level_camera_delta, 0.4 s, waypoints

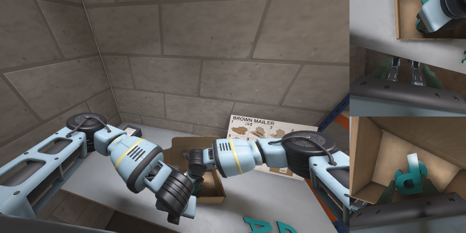R 82 612 275, -3 100 3, 79 0 61, 64. L 8 508 143, 3 99 11, 98 -1 -21, 78. Base. Camera 659, 0 58 81, 100 0 0

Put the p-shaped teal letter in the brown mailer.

R500526501501499500516 L500500500
